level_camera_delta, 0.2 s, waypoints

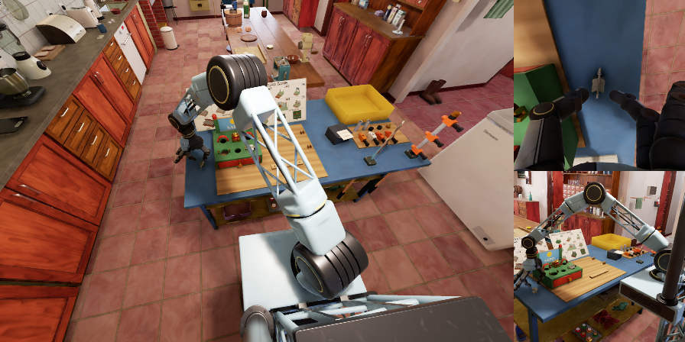R -335 788 643, 2 100 -1, -100 2 -2, 35, tips 0 -31 176, 30 122 159, 0 28 178, -30 125 157. Base. Camera 860, 0 82 57, 100 0 0

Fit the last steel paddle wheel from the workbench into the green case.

R501513501501503501501t500500500i500503497m500500500r500500500 B500500500
